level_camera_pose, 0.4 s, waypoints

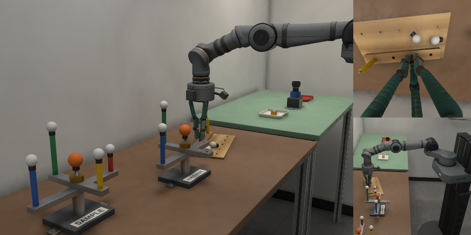R 88 406 1376, 0 100 -1, 35 -1 -94, 13. Base. Camera 1253, 0 24 97, 100 0 0
R522601594500600499535499406013 B500500500

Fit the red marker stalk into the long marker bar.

R522600594500600499535499406000
